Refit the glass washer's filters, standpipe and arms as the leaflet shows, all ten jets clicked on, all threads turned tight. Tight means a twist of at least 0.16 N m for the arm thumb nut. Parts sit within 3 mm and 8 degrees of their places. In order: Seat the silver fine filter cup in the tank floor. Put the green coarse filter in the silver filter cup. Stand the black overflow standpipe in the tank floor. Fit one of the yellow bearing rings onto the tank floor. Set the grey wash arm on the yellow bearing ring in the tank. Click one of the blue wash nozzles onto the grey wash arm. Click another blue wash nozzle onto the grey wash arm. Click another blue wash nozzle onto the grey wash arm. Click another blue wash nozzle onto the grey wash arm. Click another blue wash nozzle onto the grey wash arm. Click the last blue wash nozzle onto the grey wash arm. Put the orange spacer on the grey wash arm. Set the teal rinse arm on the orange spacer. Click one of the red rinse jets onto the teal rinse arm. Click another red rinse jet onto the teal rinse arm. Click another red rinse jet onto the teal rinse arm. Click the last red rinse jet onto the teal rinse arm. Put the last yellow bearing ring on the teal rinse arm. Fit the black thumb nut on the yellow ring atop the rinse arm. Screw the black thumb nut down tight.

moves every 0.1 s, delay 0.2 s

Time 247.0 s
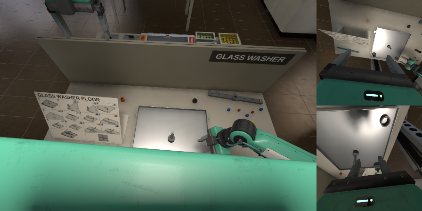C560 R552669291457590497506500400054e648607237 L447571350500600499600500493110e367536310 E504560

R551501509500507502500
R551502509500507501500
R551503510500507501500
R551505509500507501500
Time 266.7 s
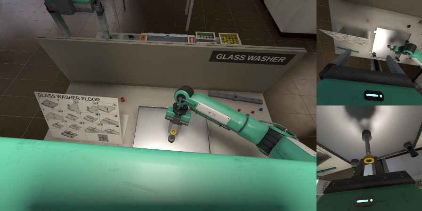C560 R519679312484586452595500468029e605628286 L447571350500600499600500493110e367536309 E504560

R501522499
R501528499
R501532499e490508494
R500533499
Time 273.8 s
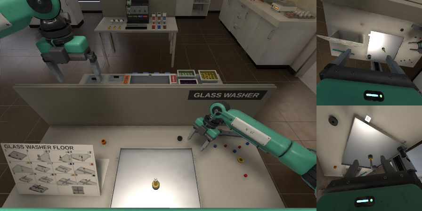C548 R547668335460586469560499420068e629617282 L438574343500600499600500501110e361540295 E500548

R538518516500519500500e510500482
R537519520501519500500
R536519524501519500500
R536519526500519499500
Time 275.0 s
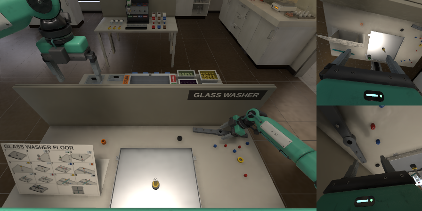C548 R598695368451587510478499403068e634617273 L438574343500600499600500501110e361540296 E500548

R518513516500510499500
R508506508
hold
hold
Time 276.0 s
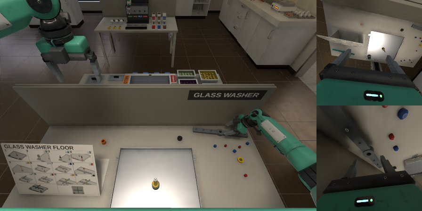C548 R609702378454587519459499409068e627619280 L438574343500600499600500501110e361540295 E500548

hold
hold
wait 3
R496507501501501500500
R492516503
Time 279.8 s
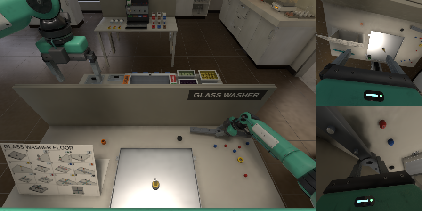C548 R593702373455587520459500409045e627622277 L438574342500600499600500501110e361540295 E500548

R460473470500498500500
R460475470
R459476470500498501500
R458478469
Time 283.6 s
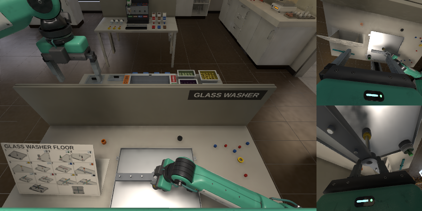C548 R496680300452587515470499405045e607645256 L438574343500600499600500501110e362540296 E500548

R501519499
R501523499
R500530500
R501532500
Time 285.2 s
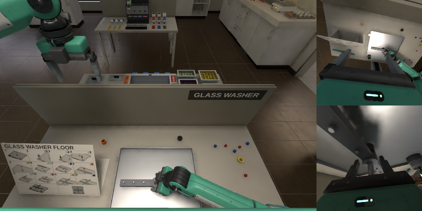C548 R496702300453587515470500405062e605647251 L438574343500600499600500501110e362540296 E500548

hold
R500490499
R503481498500500500478
R518478494500501500500
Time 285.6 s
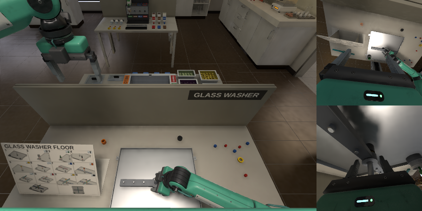C548 R496702300453587515470500405062e605647251 L438574343500600499600500501110e362540296 E500548

R534480490500502499500
R545481491500502499500
R551482494499502499500
R552484498499502499500
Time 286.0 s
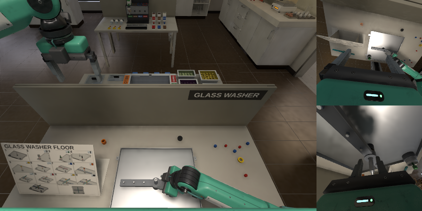C548 R506693297454587515468500405040e613643249 L438574343500600499600500501110e362540296 E500548

R552487503
R553490508499501498500
R553493511499502498500
R551495515500502498500
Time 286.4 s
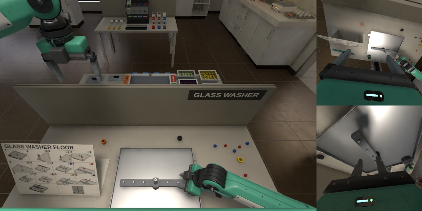C548 R529686298455588516466499406040e632629246 L438574343500600499600500501110e361540296 E500548

R550496518500502498500
R550498521499502499500
R550500524499502499500
R548501525500502498500
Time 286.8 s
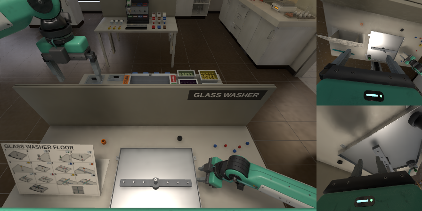C548 R551684306459590516463500407040e646613245 L438574343500600499600500501110e361540296 E500548

R547501526500502498500
R547502526499502498500
R547504526499502498500
R546504527500502499500
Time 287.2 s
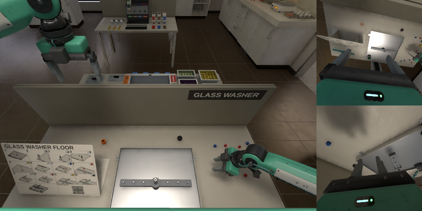C548 R573685317461591516460499408040e653600246 L438574343500600499600500501110e361540296 E500548

R546504527500502499500
R546505527500502498500
R546507527499502498500
R545507527499502498500
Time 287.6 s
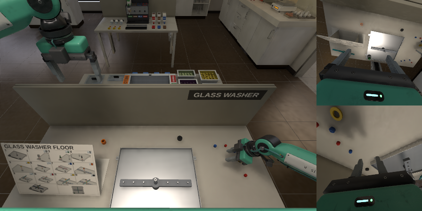C548 R596688331463592517457499410040e655595249 L438574343500600499600500501110e361540296 E500548

R545507527500502498500
R546508526500502498500
R546508525500502498500
R547509524499502498500
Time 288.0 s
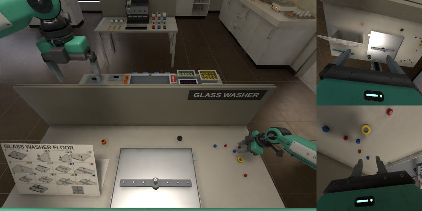C548 R614691342466592516455499411040e653597252 L438574343500600499600500501110e361540296 E500548

R546511524499502498500
R545513523500502498500
R543515520500502497500
R532515514
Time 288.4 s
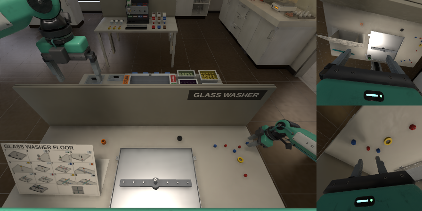C548 R635696354468593516452499412040e649603259 L438574343500600499600500501110e361540296 E500548

R519513508500501498500
R508507503
R502501500500501499500
hold
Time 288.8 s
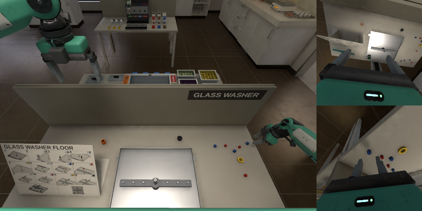C548 R647703359470594516451499413040e642609269 L438574343500600499600500501110e361540295 E500548

hold
hold
hold
hold
R498499499
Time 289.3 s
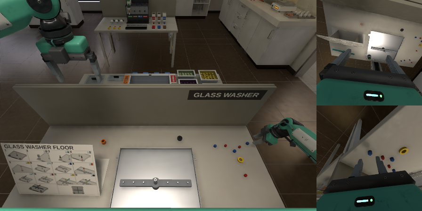C548 R647703360470594516450499413040e641609270 L438574343500600499600500501110e361540296 E500548

hold
hold
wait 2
R499498499
hold
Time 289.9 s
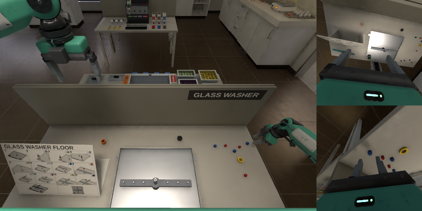C548 R647703360470594516450499413040e641609270 L438574343500600499600500501110e361540296 E500548

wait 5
R496507499
R493516500
R491521501
R490522502
R492520502
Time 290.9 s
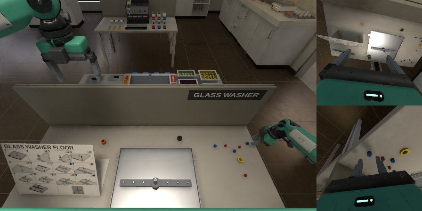C548 R646707360470594516450499413040e639611271 L438574343500600499600500501110e361540296 E500548

R494515502
R497507501
hold
hold
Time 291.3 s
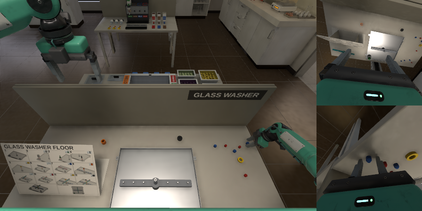C548 R642716361470594516450499413040e633616276 L438574343500600499600500501110e361540295 E500548

R499498498500500500460
hold
hold
hold
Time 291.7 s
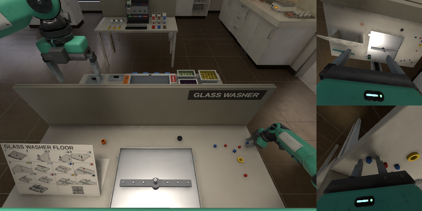C548 R642716361470594516450499413034e633616276 L438574343500600499600500501110e361540296 E500548

hold
hold
R500493499
R498487499
R487483500500498500500
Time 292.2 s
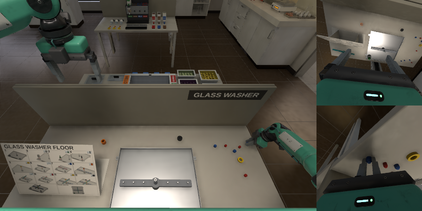C548 R642716361470594516450499413016e633616276 L438574343500600499600500501110e361540296 E500548

R474480502500495500500
R463478502500493500500
R455477500500493500500
R450479497500493500500
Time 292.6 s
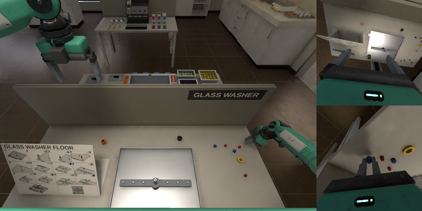C548 R637710362470594515453499412016e637613273 L438574343500600499600500501110e361540296 E500548

R450481495500492501500
R450483492500492501500
R450484491500493500500
R449486489500493500500
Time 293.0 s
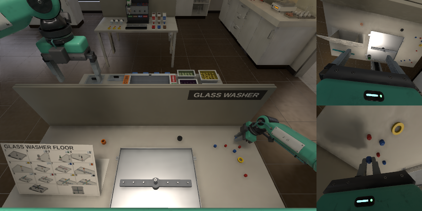C548 R616701361468594512464500407016e641610270 L438574343500600499600500501110e361540296 E500548

R449486488500493501500
R450488485500493501500
R450489484500493500500
R450490484500493500500
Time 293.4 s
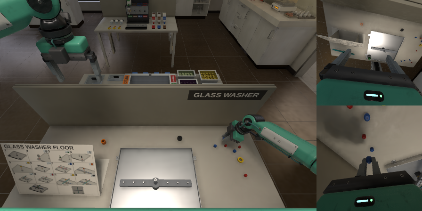C548 R594695357467594508474500403016e641610270 L438574343500600499600500501110e361540296 E500548

R450491484500493500500
R450492482499493501500
R451492481500493501500
R451492481500493500500
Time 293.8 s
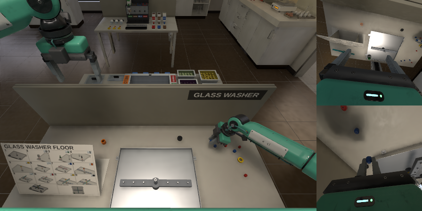C548 R569691349467594504486500401016e637613273 L438574343500600499600500501110e361540296 E500548

R451493480500494500500
R451494480500494500500
R451494480500494500500
R452494479500494500500
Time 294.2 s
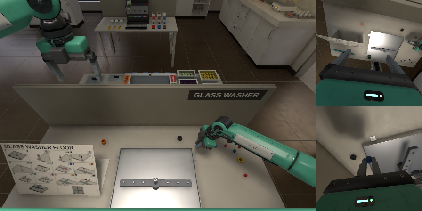C548 R550688342466594501495500400016e633617275 L438574343500600499600500501110e361540296 E500548

R452495478500494501500
R452496477499494501500
R453497477500494500500
R453497476500494500500
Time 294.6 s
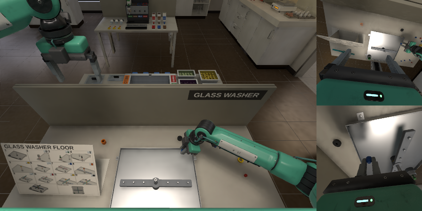C548 R529686333466594498504500400016e624623280 L438574343500600499600500501110e361540296 E500548

R453497476500494500500
R454499475500494500500
R455501473500495500500
R457503471500495500500
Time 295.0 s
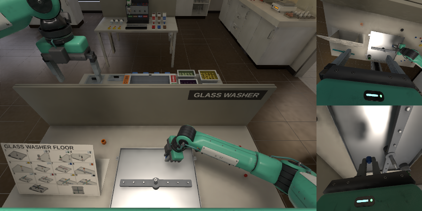C548 R508685322466594495513499401016e610630285 L438574343500600499600500501110e361540296 E500548

R460506469500495500500
R469511467500495501500
R479515468500496501500
R492517476500497500500
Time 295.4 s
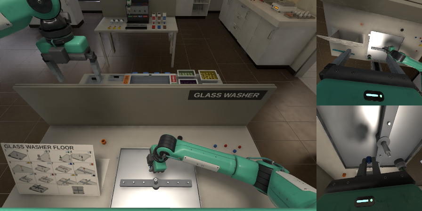C548 R489686310467594492521499402016e596636287 L438574343500600499600500501110e362540296 E500548

R501516484500497500500e499506489
R504510492
R503503497
hold
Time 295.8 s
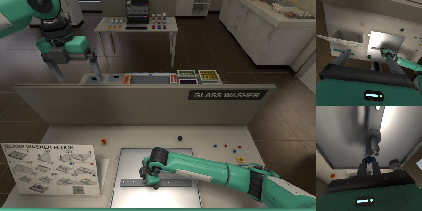C548 R483694300467594490526499404016e592641283 L438574343500600499600500501110e362540296 E500548

hold
hold
hold
hold
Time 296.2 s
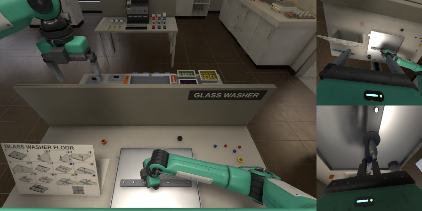C548 R484695299467594490527499404016e592641282 L438575343500600499600500501110e362540296 E500548

R502499499
hold
hold
hold
hold
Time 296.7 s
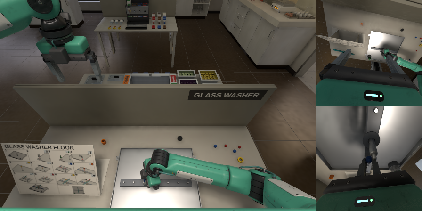C548 R484695299467594490527499404016e592641282 L438575343500600499600500501110e362540296 E500548

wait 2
R496500498
R492502497
R494505497
R498509498
R500509499500500499500
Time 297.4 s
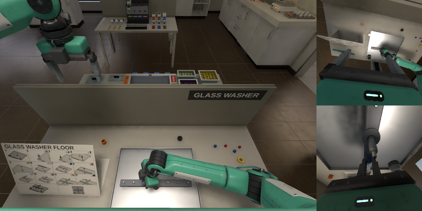C548 R481696298467594490527499404016e590642282 L438575343500600499600500501110e362540296 E500548

R501507500501500498500
R502507500501500496500
R501510500500500496500
R500514499500500496500
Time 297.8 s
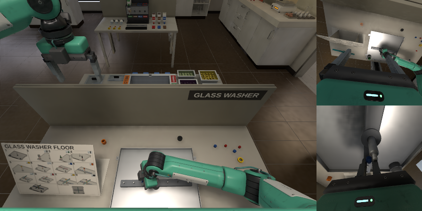C548 R481699299469595491527499404016e589642282 L438574343500600499600500501110e361540296 E500548

R500518499500500497500
R500516499
R500514499
R501508499500501500500
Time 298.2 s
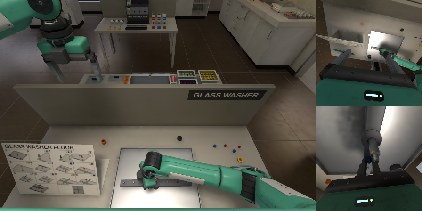C548 R480700299473596490527498404016e585642284 L438575343500600499600500501110e361540297 E500548

R501501499500501502500
R502498499500500504500
R502496498500500506500
R502495498501500507500
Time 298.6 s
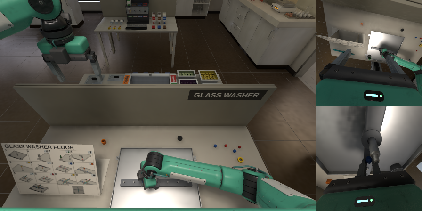C548 R481700299471595490526498404016e587642283 L438575343500600499600500501110e362540296 E500548

R502494498501500506500
R502496499500500503500
hold
hold
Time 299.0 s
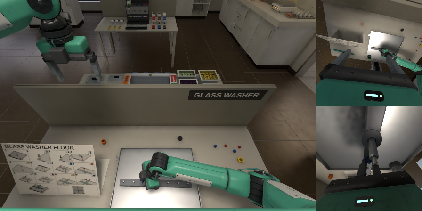C548 R481698298463592491527501404016e592642280 L438574343500600499600500500110e361540296 E500548

R501501499500500497500
R501503499500500495519
hold
hold
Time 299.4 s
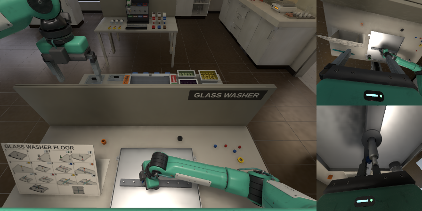C548 R481699298466594490527500404025e590642281 L438574343500600499600500501110e362540296 E500548

hold
hold
hold
hold
